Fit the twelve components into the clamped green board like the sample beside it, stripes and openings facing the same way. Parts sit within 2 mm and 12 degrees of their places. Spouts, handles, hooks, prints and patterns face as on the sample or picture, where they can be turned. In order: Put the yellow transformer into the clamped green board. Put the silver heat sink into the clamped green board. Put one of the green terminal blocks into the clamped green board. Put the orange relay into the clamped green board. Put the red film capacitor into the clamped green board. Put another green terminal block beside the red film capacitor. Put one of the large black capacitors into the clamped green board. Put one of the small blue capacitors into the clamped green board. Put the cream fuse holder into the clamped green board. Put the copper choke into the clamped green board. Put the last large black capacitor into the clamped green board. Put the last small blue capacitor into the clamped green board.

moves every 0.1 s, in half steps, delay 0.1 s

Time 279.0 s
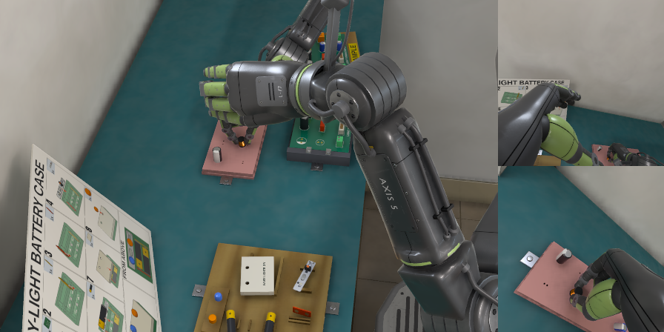C545 R482743520504600498402504519001t516535624i517558626m507545562r490543555l478542551e552668573 L495636435493555583600500509096t515512623i521394624m504394625r487393622l472396602e557673368

R493468502
hold
R493468502
hold
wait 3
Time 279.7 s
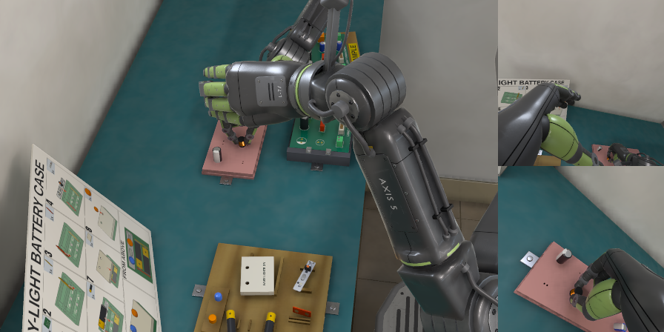C545 R482743520503600499402503518001t516535624i517558626m507545562r490543555l478542551e552668573 L495636435493555583600500509096t515512623i521394624m504394625r487393622l472396602e557673368

hold
hold
R491466504
hold
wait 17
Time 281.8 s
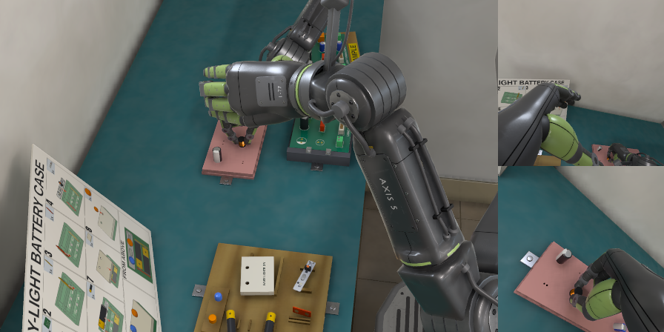C545 R482743520503600499402503518002t516535624i517558626m507545562r490543555l478542551e552668573 L495636435493555583600500509096t515512623i521394624m504394625r487393622l472396602e557673368

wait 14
R493466502
hold
hold
hold
hold
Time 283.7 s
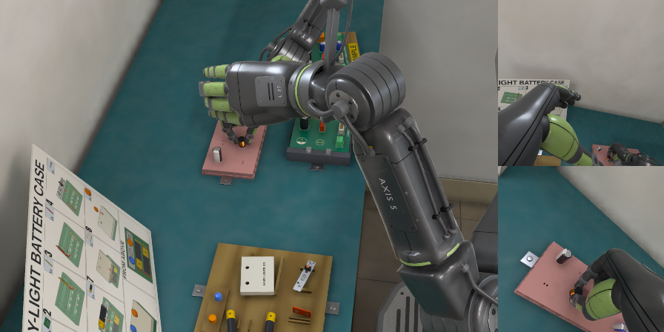C545 R482743520503600499402503518001t516535624i517558626m507545562r490543555l478542551e552668573 L495636435493555583600500509096t515512623i521394624m504394625r487393622l472396602e557673368

hold
hold
hold
hold
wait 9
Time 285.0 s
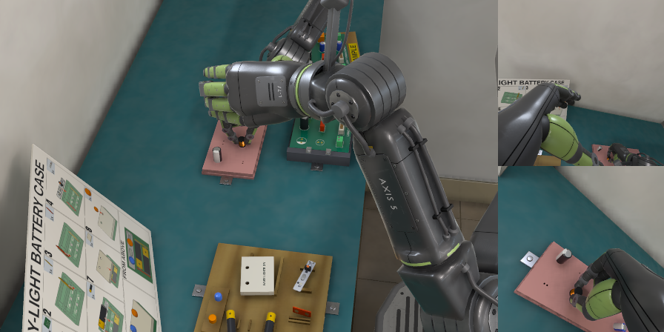C545 R482743520503600499402503518001t516535624i517558626m507545562r490543555l478542551e552668573 L495636435493555583600500509096t515512623i521394624m504394625r487393622l472396602e557673368

hold
hold
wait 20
R493466502499500506500
hold
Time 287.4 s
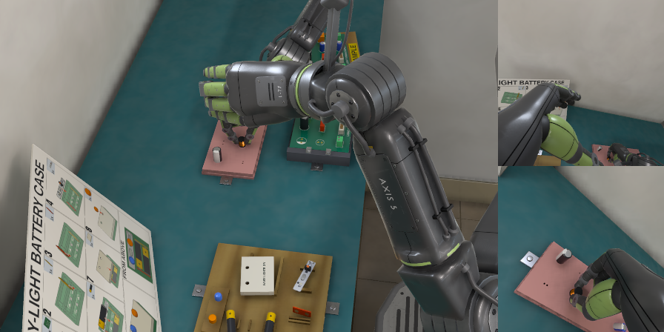C545 R482743520503600499402503518002t516535624i517558626m507545562r490543555l478542551e552668573 L495636435493555583600500509096t515512623i521394624m504394625r487393622l472396602e557673368

hold
hold
hold
hold
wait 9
